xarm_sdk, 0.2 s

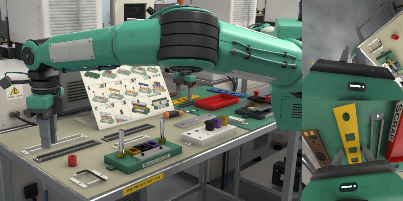R 543 -644 16, 1 0 -100, -89 46 -1, 62. L 652 453 180, -1 1 -100, 12 -99 -1, 24. Base. Camera 181 1216 522, 27 -93 -27, -96 -28 1
right.set_servo_cartesian([542.8, -644.2, 15.7, -179.6, 0.1, -117.4])
right.set_gripper_position(479)
left.set_servo_cartesian([652.1, 452.5, 179.6, -179.5, 0.6, 6.9])
left.set_gripper_position(188)
base.move(0.0, 0.0, 0.0)

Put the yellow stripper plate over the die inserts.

right.set_servo_cartesian([542.5, -644.1, 13.6, -179.6, 0.1, -117.4])
left.set_servo_cartesian([651.9, 452.7, 179.6, -179.5, 0.6, 6.9])
